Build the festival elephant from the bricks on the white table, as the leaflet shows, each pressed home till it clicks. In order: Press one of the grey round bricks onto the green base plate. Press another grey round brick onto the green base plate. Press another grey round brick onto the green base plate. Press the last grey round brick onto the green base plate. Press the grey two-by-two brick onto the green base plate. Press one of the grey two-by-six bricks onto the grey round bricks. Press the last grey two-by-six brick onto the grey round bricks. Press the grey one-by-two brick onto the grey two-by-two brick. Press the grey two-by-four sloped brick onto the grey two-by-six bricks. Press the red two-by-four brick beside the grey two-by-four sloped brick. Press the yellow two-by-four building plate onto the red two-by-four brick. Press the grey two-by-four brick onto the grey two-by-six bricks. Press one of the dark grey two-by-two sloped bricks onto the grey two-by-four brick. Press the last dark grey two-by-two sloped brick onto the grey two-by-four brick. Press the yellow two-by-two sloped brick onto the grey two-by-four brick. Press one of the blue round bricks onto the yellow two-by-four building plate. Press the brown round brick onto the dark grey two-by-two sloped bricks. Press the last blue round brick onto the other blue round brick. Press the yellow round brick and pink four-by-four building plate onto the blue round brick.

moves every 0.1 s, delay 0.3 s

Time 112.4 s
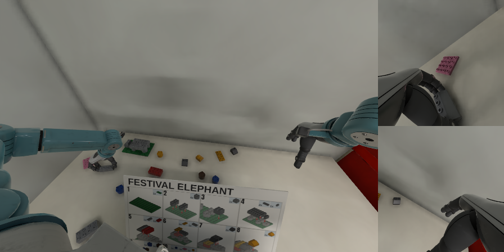C540 R587581317500600500540500592096t515488623i521606624m504606625e625539238 L397642339500600500599500515059t516490624i523416625m506416625e385553297

hold
hold
Lt502464492i499518498
L501499501500501500500t502467493i499517498m500518496
L505494504500505500500t502468493i499516498m500517496
L511488508500510500500t502469494
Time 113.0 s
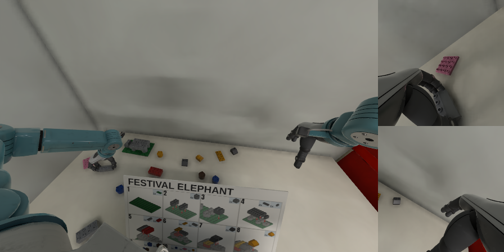C540 R587581317500600500540500592096t515488623i521606624m504606625e625539238 L397642339500600500599500515057t515489625i524417625m506417625e385553297

L519484513500517500500t502470495i499515499m500516497
L526482519500523500500t502471495e504496506
L531481522500528500500i499514499e505496507
L534481524500532500500e504497506
L533484523500533500500t502468493i498516498m499517496e503499504
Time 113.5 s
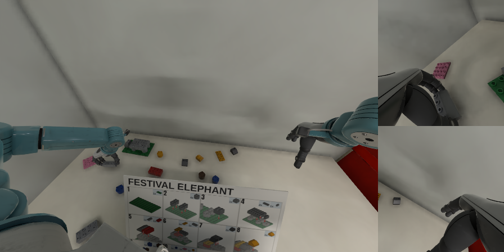C540 R587581317500600500540500592096t515488623i521606624m504606625e625539238 L405636345500600500600500490058t515489625i524417625m507417625e386551298

L531487522500533500500t502466493i498517498m499518496e501498502
L527490520500533500500t502465492e500496501
L524493518501534499500t503464492i499518498
L522495517501533499500
L520497516500533499500
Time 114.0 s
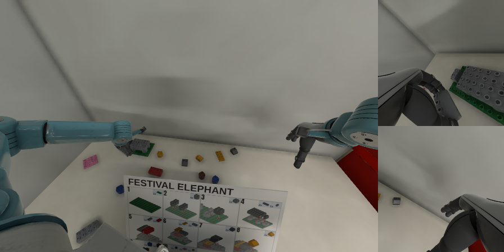C540 R587581317500600500540500592096t515488623i521606624m504606625e625539238 L422628357499600499576500435057t515489624i523417625m506417625e388550301

L518499515500533500500
L516500514500533500500t502465492i499517498
L514501513500531499500
L512501512500527499500t502466493
L509502509501522499500
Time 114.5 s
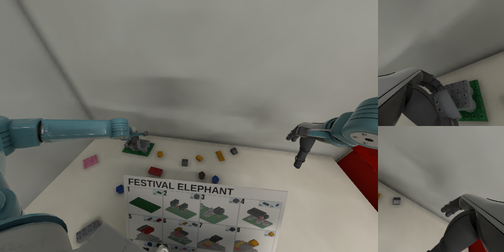C540 R587581317500600500540500592096t515488623i521606624m504606625e625539238 L433626365499600499523500403057t515489625i524417626m507417625e386549299

L508503507501518499500
L505505505500513500500t502467493i498516498m499517496
L503505503500508500500
L501503501500504500500
hold
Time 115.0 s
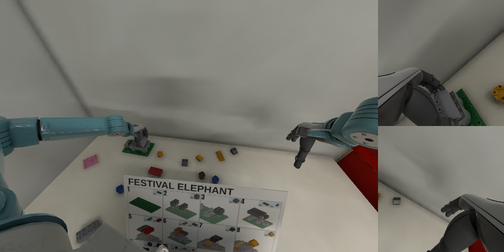C540 R587581317500600500540500592096t515488623i521606624m504606625e625539238 L438628370500600500484500401057t515489625i524417625m506417625e386549299

hold
L501502500
L501503500
L501503500
L501502500500500499500
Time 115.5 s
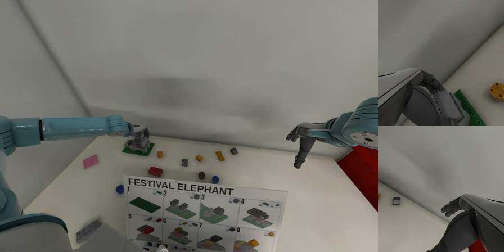C540 R587581317500600500540500592096t515488623i521606624m504606625e625539238 L439629370500600500480500402057t515489625i523417625m506417625e386549300

L501502500
L500502500
L500502501
L501502502
L501502500
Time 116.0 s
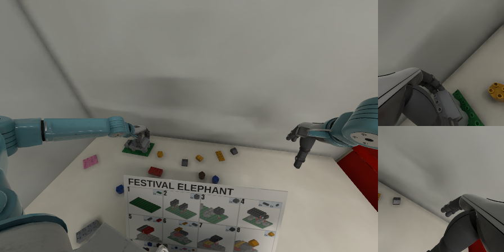C540 R587581317500600500540500592096t515488623i521606624m504606625e625539238 L439630370501600500480500402057t515489625i523417625m506417625e387550300

L501502498
L500501498
L498501498
L497501499
L498501501
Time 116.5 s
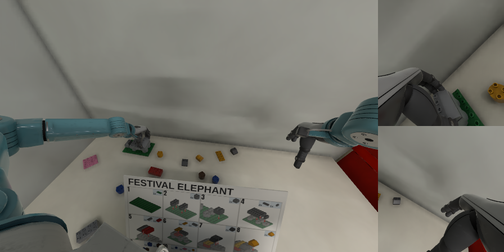C540 R587581317500600500540500592096t515488623i521606624m504606625e625539238 L439630370501600500480500402057t515489625i523417625m506417625e387550300

L499501502
L501501502
hold
L501502500
L500504499
